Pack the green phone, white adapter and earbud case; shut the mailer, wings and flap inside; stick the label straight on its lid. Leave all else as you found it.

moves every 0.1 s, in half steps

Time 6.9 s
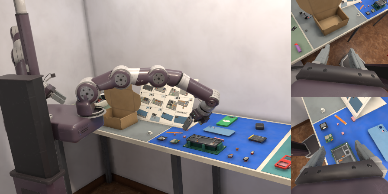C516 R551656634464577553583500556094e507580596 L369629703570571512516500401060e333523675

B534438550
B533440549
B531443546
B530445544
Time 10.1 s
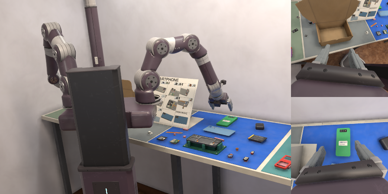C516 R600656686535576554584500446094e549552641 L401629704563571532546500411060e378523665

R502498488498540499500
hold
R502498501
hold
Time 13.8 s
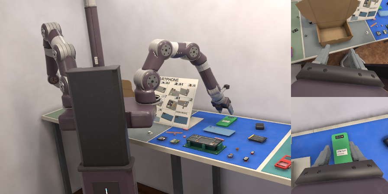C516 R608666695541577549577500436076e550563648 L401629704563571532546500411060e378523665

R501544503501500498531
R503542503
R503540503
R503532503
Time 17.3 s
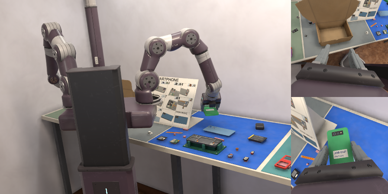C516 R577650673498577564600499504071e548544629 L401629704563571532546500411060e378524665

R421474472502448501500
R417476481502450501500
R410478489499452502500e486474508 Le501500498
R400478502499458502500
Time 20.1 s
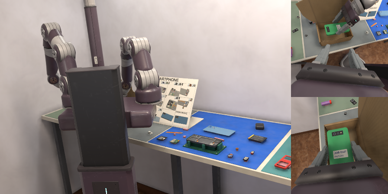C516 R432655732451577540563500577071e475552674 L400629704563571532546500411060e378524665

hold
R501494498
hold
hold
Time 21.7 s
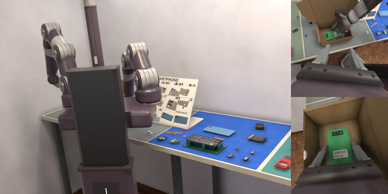C516 R434678735450576541563499577071e474573680 L400629704563571532546500411060e378523665

R501504496500500500514
R501504496498500499513
hold
hold
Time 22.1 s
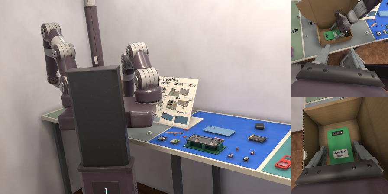C516 R434678735451577541563499577085e474573680 L400629704563571532546500411060e378524665

hold
hold
R500466494
R497428490
R494404487
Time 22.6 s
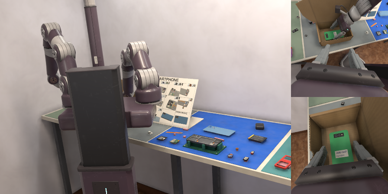C516 R434671735451577541564500577084e474566678 L400629704563571532546500411060e378524665

R497402480
R519416462
R549436446
R569458437499498502500
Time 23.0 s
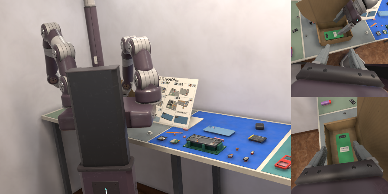C516 R438653727451577541564499577084e478549670 L400629704563570532546500411060e378524665

R582476433
R587484435
R588484438
R591484441e554468478 Le501500498
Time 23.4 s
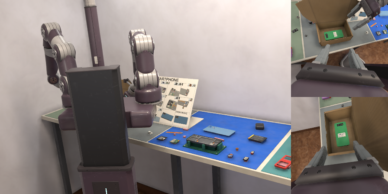C516 R457648714450576541563500577084e490542662 L400629704563571532546500411060e378524665

R594484446
R594484451
R595484453
R596482456
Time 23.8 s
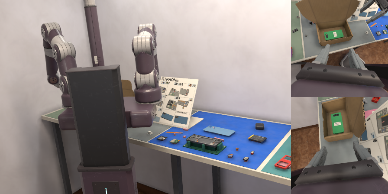C516 R477645703450576541563500578084e502536657 L400629704563570532546500411060e378524665

R598484458
R599486459500500500500
R599490459
R598492458
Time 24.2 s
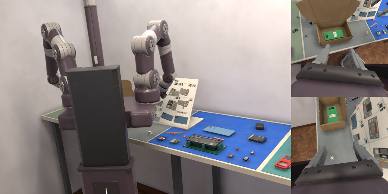C516 R499642695450576542563499578084e516533651 L400629704563571532546500411060e378524665

R598494458
R599498459498506499500
R599500459498510499500
R599502459498514499500
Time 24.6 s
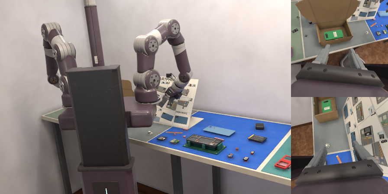C516 R521641686452576543566499575084e529533645 L400629704563571532546500411060e378524665

R600504457498516499500
R600506457498516499500
R600508457498514499500
R600508457499514497500
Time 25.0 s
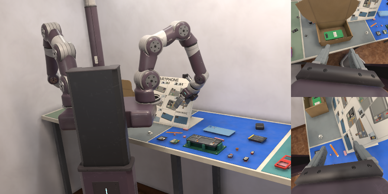C516 R543642677456576548574500567084e540536637 L400629704563571532546500411060e378524665

R600508457499514497500
R602510458498516499500
R602512458498516499500
R601512460499516497500
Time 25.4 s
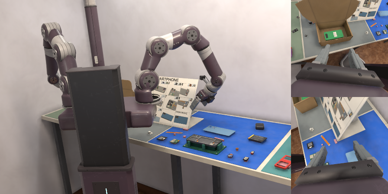C516 R565644667462576552581500558084e551542630 L401629704563571532546500411060e378524665

R601512462501518498500
R604512465500522500500
R605514468498528499496
R608514471499536497500
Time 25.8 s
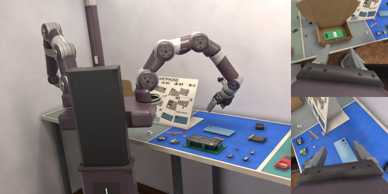C516 R587647660471576558590501545084e559551623 L401629704563571532546500411060e378524665

R611514474499544497500
R612516477499552497506
R612518481499556497500
R616518483499558497500
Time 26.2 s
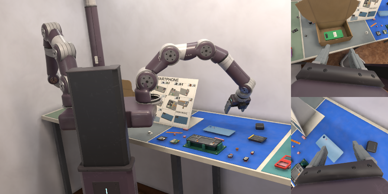C516 R611651655493576564599501510080e565560618 L401629704563571532546500411060e378524665

R615518484499558497494
R615518484499560497500
R607518483499558497500
R566510489499538497500
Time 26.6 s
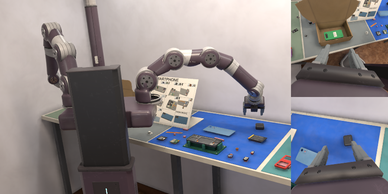C516 R636655652519577561595501469074e570569617 L401629704563571532546500411060e378524665

R523500496
hold
hold
hold
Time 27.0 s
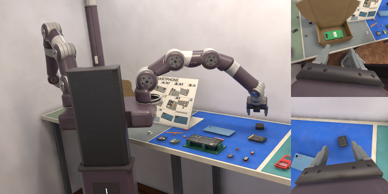C516 R639655651524577560593500463074e570569617 L401629704563571532546500411060e378524665

hold
R511524517500496500500
R520550536500492500500
R524564544500492500500
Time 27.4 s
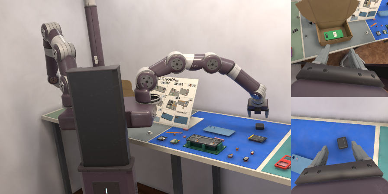C516 R641661655522577560594500466074e572577619 L401629703563571533546500411060e378524665

R523562541501494498500
R517554532501496498500
R511544521501496498500
R506538513
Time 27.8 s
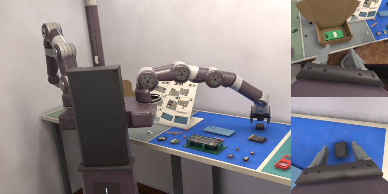C516 R645673662519577561595500470074e574596623 L401629704563571532546500411060e378524665

R502534507
R499520502
R500506500
hold
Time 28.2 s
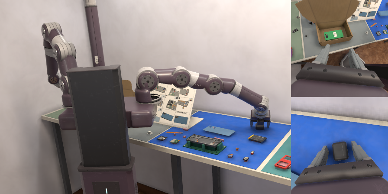C516 R646678663519576561595500470074e573603623 L401629704563571532546500411060e378524665

R498498499
R498496499500500500460
hold
hold
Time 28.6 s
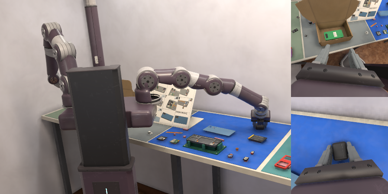C516 R646678663519577561595500470045e573603623 L401629704563571532546500411060e378524665

hold
R498496499
R498486499
R497472497
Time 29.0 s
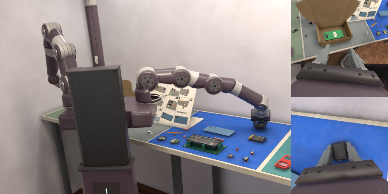C516 R646676663519576561595500470045e573602624 L401629704563571532546500411060e378524665

R495452492
R492436486500500500500
R491430484
R491436484
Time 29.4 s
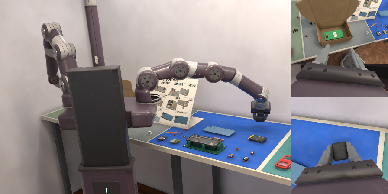C516 R645663660520576561595499470045e574587622 L401629704563571532546500411060e378524665

R493460491
R497484497
hold
hold
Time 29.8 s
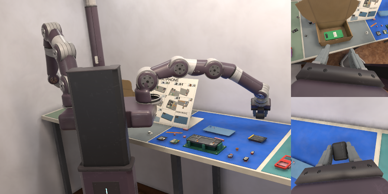C516 R645660660519577561595500470045e573582622 L401629704563571532546500411060e378524665

R456488513500484500500 L456516498499492502500
R415480525500468500500 L412534494497484501500
R398474531500462500500 L396542492497482501500
R396474531502460501500 L395542494497482503500
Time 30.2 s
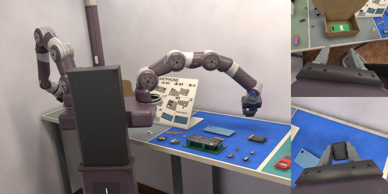C516 R628657665507577564600499491045e570572623 L384636702559572538555499416060e368529665

R400478530501460503500 L400542493498480506500
R403480529501460503500 L400540492498480506506
R401480528499460502500 L400540492496480505500
R401478528499462502500 L398542493496480505500
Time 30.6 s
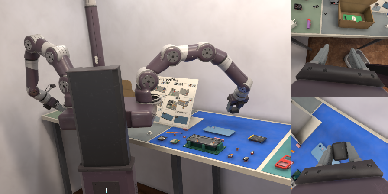C516 R611653670490577563599499516045e566562627 L365643701552573544565499424066e355536663

R399478528500460500500 L395544494498480506500
R402478526502460501500 L396542492498480506500
R402478526501460503500 L396540492496480505500
R407480524499464502500 L404538493496482505500
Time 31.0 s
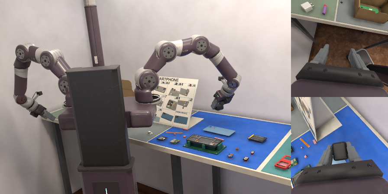C516 R587649677471577557589499546045e560554633 L340653699543576549576499435066e344546659

R443486514499476502500 L442524495499488504500
R479494505 L479508498
hold
L503498499
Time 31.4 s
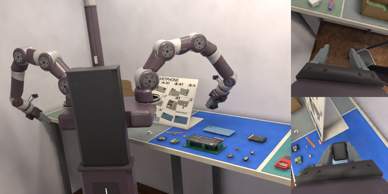C516 R582648679466577554585500553045e558552635 L335655699540576551579500438066e340550658

hold
hold
hold
L498500499
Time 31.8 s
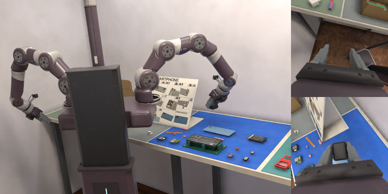C516 R582648679466577554585500553045e558552635 L335656699540577551579500438066e341550658

hold
hold
hold
B499505495
B498513487
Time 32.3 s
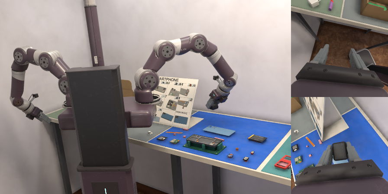C516 R582648677467577555586500552045e557552635 L335655700540577550578500437066e340550658

B496522478
B494531468
B493540460
B493547453
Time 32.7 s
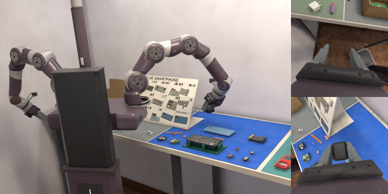C516 R573648663473577558590500543045e546552624 L330655711545577546571500430066e331550668

B492553446
B491558441
B491564436
B491567433
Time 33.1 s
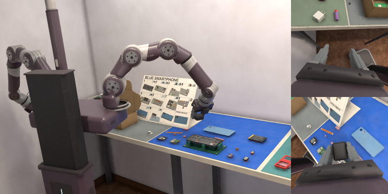C516 R554648639484577562597500525045e521552607 L324655731553577537557500418066e318550688

B490569431
B490568431
B491567432
B491565434
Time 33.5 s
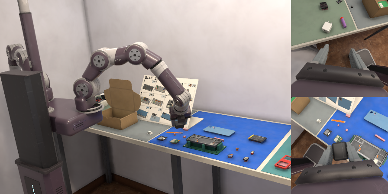C516 R526647618497577564600500504045e489552593 L321655756559576525539500408066e307550714

B491561438
B492556444
B493551449
B493544455
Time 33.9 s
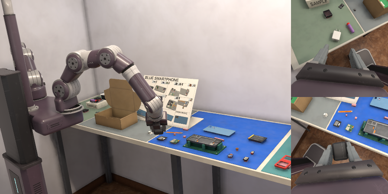C516 R502647605508577564599500488045e460552587 L322656776563576515523500403066e302550738

B494535464
B495527473
B497518482
B498508491
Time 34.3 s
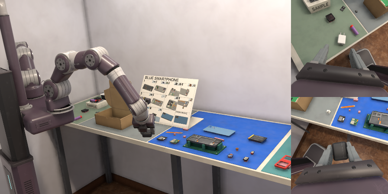C516 R491647601513577563598500480045e445552585 L324656784564576510515500401066e301550750

hold
hold
hold
hold
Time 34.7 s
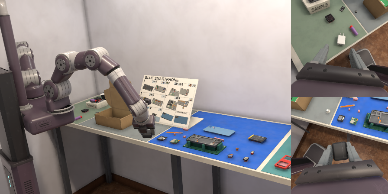C516 R492648600512577563598500480045e444552585 L325655784563577510515500401066e301550750

hold
L521518502
L547536501
L555544502500498500500
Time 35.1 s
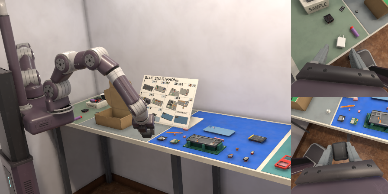C516 R492648601513577563598500480045e444552585 L331661784564577510515500401066e303552752

L554546504
L552546503
L549546502
L536538501502498501500
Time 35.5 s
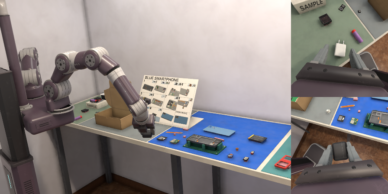C516 R492648601513577563598500480045e444552585 L343671785564577510516499401066e310561757

L523534500
L513532501
L504528500
L500516500
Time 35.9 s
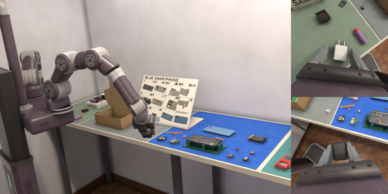C516 R492648601513577563598500481045e444552585 L345678785563577510516500401066e313567760

L500504500
hold
hold
hold
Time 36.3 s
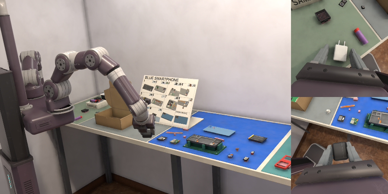C516 R492648601513577563598500480045e444552585 L345678785563577511517500401066e313567760

L498500499500500500460
hold
hold
hold
L498492499
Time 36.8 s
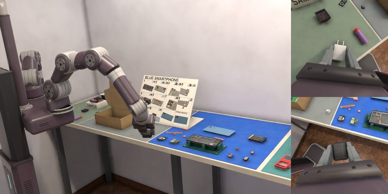C516 R492648601513577563598500480045e444552585 L345678785563577511517500401039e313568760

L498480499
L494464500
L488446498
L484434496
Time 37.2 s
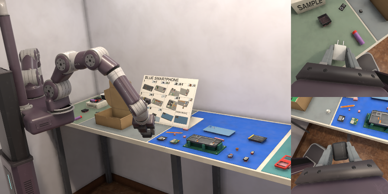C516 R492648601513577563598500480045e444552585 L344671785563577511517501401039e312561757

L482434495
L486448497
L494474498
hold
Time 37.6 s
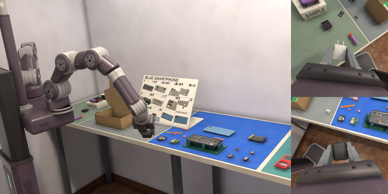C516 R492648601513577563598500480045e444552585 L341660784563577511517500401039e311552754

hold
hold
L535486475500508500500
R498498506500498500500 L571472448500518500500
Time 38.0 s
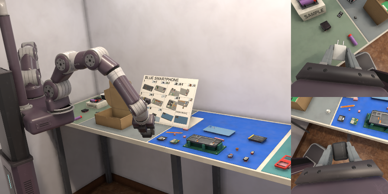C516 R491648601513577563598500480045e444552585 L344659783563577509514500401039e313551753

R493500540500486500500 L587466435500524500500
R484502580500474500500 L589466436499524497500
R479500599500470500500 L588468438499524497500
R476498602502468501500 L588472438499524497500
